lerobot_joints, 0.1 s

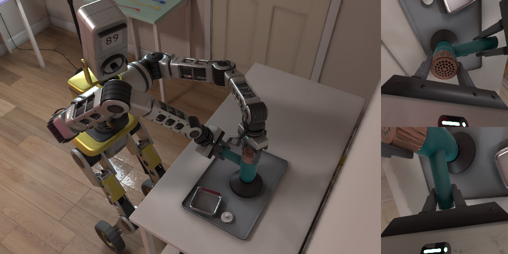R joints 135 -17 -142 90 -23 11 55, 463 152 927, 33 47 -82, 9 -88 -47, 34. L joints 99 22 -85 58 -88 102 -74, 568 163 989, 0 0 -100, -93 36 0, 57. Torso joints 342. Base. Camera 971 -577 2007, -47 50 -73, 75 66 -3
{"right_j1.pos": 135.2, "right_j2.pos": -17.4, "right_j3.pos": -141.6, "right_j4.pos": 90.5, "right_j5.pos": -22.6, "right_j6.pos": 11.3, "right_j7.pos": 55.1, "right_grip.pos": 31, "left_j1.pos": 98.5, "left_j2.pos": 21.9, "left_j3.pos": -84.6, "left_j4.pos": 58.0, "left_j5.pos": -87.9, "left_j6.pos": 101.7, "left_j7.pos": -74.2, "left_grip.pos": 52, "t1.pos": 342.0, "forward.pos": 0.0, "left.pos": 0.0, "turn_left.pos": 0.0}

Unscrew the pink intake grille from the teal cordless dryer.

{"right_j1.pos": 135.2, "right_j2.pos": -17.5, "right_j3.pos": -141.7, "right_j4.pos": 90.4, "right_j5.pos": -22.5, "right_j6.pos": 11.4, "right_j7.pos": 55.2, "right_grip.pos": 22, "left_j1.pos": 98.7, "left_j2.pos": 22.1, "left_j3.pos": -84.7, "left_j4.pos": 58.5, "left_j5.pos": -87.9, "left_j6.pos": 101.5, "left_j7.pos": -45.8, "left_grip.pos": 42, "t1.pos": 342.0, "forward.pos": -0.2, "left.pos": 0.0, "turn_left.pos": 0.0}
